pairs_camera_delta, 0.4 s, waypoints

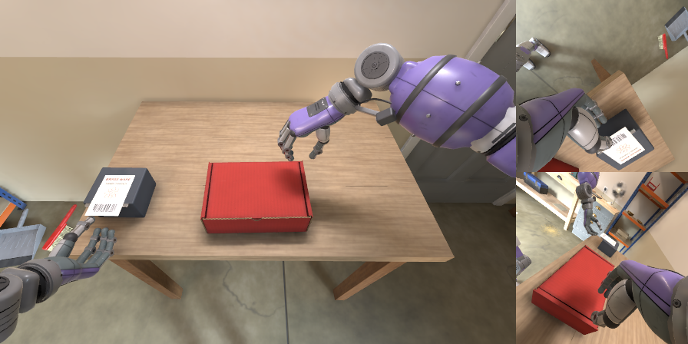R 101 -40 534, -1 62 79, -100 2 -2, 35, tips 15 22 124, 21 72 125, 4 71 125, -12 72 121. L -356 122 503, 2 -67 74, 0 -74 -67, 26, tips 15 -26 125, 21 -68 125, 4 -67 125, -13 -68 122. Base. Head 0 52. Camera 547, 0 -62 -79

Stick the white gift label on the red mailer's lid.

R: position x=+0 y=+0 z=+0 rotation rx=+0.1 ry=+0.3 rz=-0.1 grip=+1 thumb thumb_x=+0 thumb_y=+0 thumb_z=+0 middle middle_x=+0 middle_y=+0 middle_z=+0 | L: position x=+0 y=-10 z=+8 grip=-1 thumb thumb_x=+0 thumb_y=-1 thumb_z=+0 index index_x=+0 index_y=+1 index_z=+0 middle middle_x=+0 middle_y=+1 middle_z=+0 ring ring_x=+0 ring_y=+1 ring_z=+0 | base forward=+0 left=+0 turn_left=+0.0 | head pan=+0.0 tilt=-0.1
